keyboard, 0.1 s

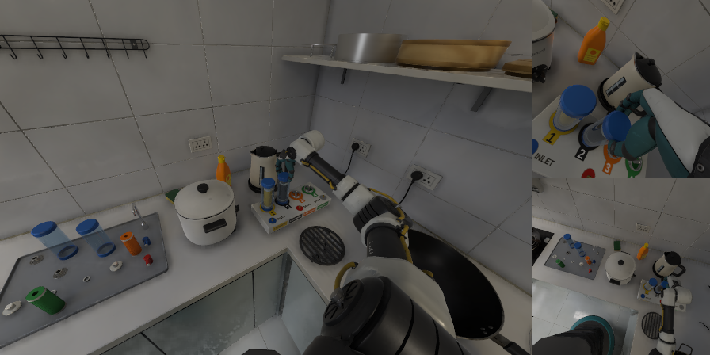R 92 466 668, 1 100 0, -54 0 84, 50, tips 14 15 124, 25 79 125, 7 80 125, -10 41 57, -22 41 52. Base. Head -45 34. Camera 1465, 1 58 81, 100 -2 0

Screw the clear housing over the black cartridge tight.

> e10 x15
